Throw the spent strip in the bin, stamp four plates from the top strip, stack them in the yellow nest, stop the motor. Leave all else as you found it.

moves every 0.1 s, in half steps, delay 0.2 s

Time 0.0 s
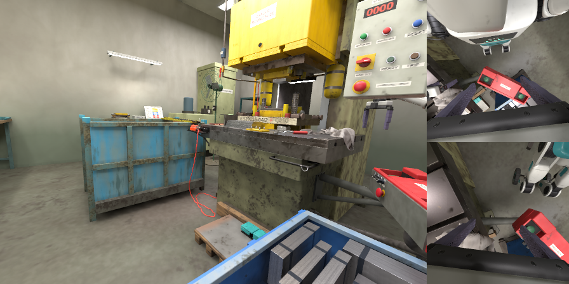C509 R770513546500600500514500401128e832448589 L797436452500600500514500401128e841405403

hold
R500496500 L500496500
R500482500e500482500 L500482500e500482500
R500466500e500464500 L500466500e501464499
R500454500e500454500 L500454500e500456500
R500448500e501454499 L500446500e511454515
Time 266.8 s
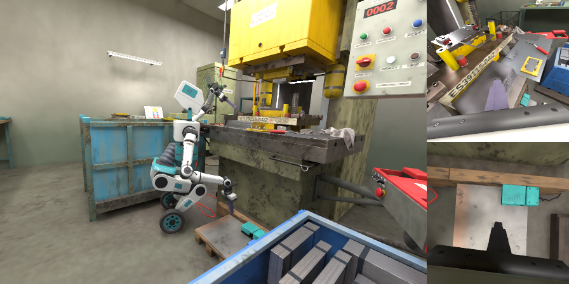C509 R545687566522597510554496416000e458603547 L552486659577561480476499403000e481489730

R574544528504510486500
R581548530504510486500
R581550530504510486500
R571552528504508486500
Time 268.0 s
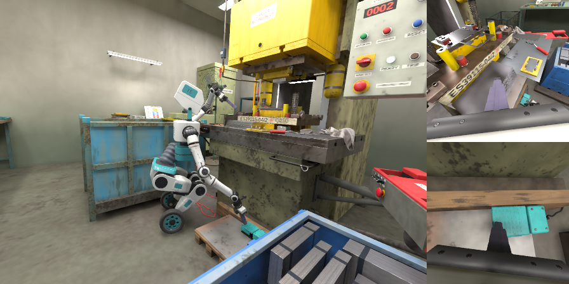C509 R574717577539591512543493410000e488610572 L552486659577561480476499403000e481489730

hold
hold
hold
hold
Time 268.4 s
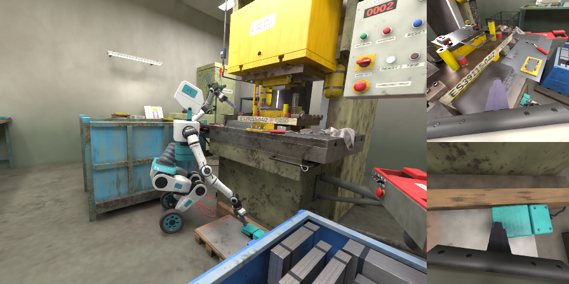C509 R574720577539591512543493410000e492609575 L552486659577561480476499403000e481489731

R499506499
R499488499
R499466499e459512478
R490444495499500501500e444512467
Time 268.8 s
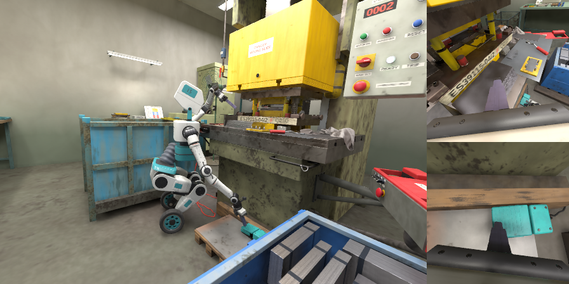C509 R574719577539591512543493410000e491609574 L552486659577561480476499403000e481489731

R479428492499498501500
R459426481497494505500
R438440475497492511500
R426446472497492511500
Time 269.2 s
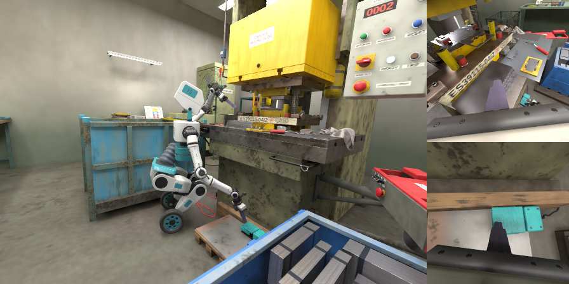C509 R572708576538592511544492410000e480611567 L552486659577561480476499403000e481489730

R424448472497492511500
R426452472496490514500e449476452
R431458474496490514500
R444466480498494510500
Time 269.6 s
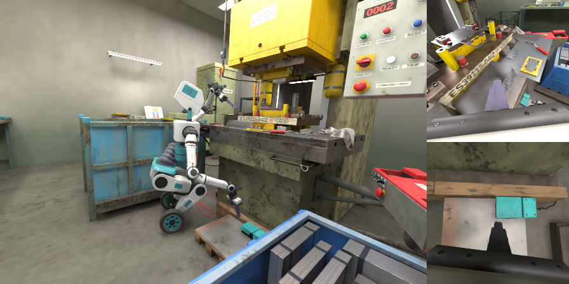C509 R558695570531595510549493413000e467608554 L552486659577561480476499403000e481489730

R461476484498496507500
R479488492
hold
hold
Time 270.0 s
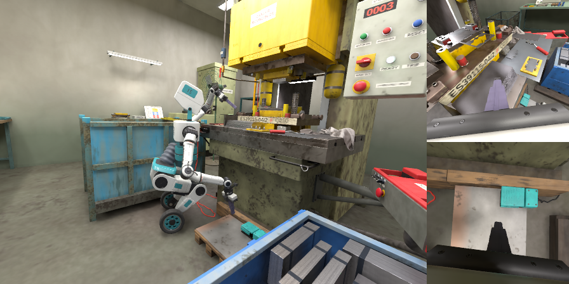C509 R546688566523597509554495416000e459603546 L552486659577561480476499403000e481489730

hold
hold
R499498499
R499496499 L500496500
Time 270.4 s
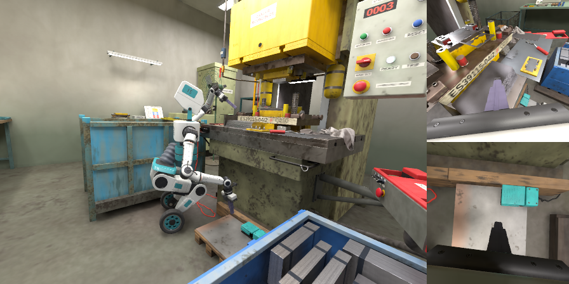C509 R545687566523597509554495416000e459602546 L552486659577561480476499403000e481489730

R500490500e501490501 L500488500e501488499
R500482500e501480501 L500480500e500478500
R500474500e501472501 L500474500e501472501
R500468500e501468501 L500470500e500468500
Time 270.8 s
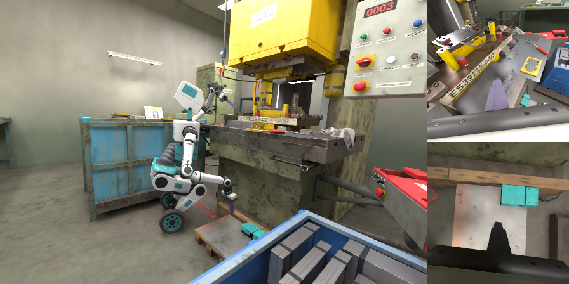C509 R545686566523597509554495416000e459602546 L552485659577561480476499403000e481488730

R500460500e500462500 L500462500e501462499
R500454500e500458497 L500454500e499458496
R500450500e499456496 L500448500e497454494
R500452500e500458497 L500452500e499456496
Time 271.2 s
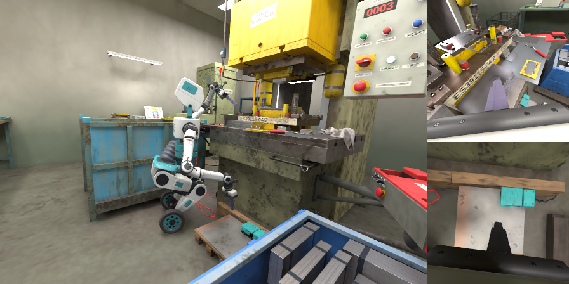C509 R545679566523597509554495416000e459594546 L552478659577561480476499403000e481481730

R500458500e500460500 L500460500e500458500
R500462500e501460501 L500462500e501460501
R500462500e501458501 L500460500e501460501
R501460501e501458501 L500460500e500458500
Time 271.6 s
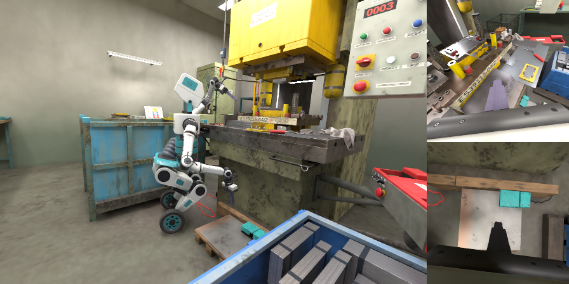C509 R545669565523597509554495416000e458585545 L552468659577561480476499403000e481471729

R500458500e500458500 L500460500e500458500
R500456500e500458500 L500456500e499458499
R500458500e500458500 L500458500e500458500
R500458500e500458500 L500458500e500458500
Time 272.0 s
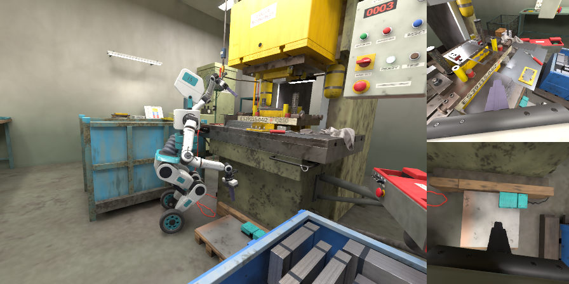C509 R545660566523597509554495416000e459576545 L552459659577561480476499403000e481462729

R500460500e500458500 L500460500e500460500
R500462500e500460500 L500462500e500460500
R500462500e501460501 L500462500e500460500
R500458500e500458500 L500458500e500458500
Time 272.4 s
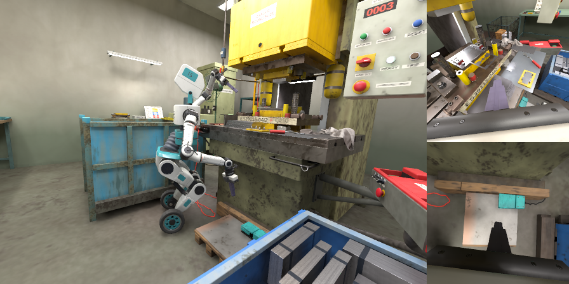C509 R545650566523597509554495416000e458567545 L552449659577561480476499403000e481453729

R500458500e500458500 L499458501e500458500
R500458500e500458500 L500456500e500458497
R500460500e500460500 L500458500e501458499
R500460500e501460501 L500462500e500460500
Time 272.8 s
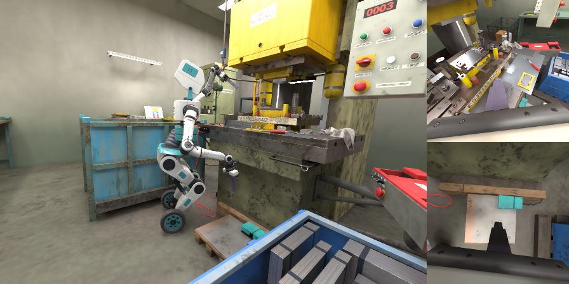C509 R545641566523597509554495416000e458558545 L552440659577561480476499403000e481444729

R500458500e500460500 L501460501e500460500
R500460500e500460500 L501460501e500460500
R500464500e501460501 L499462499e500460500
R500462500e501460501 L499462499e500460500
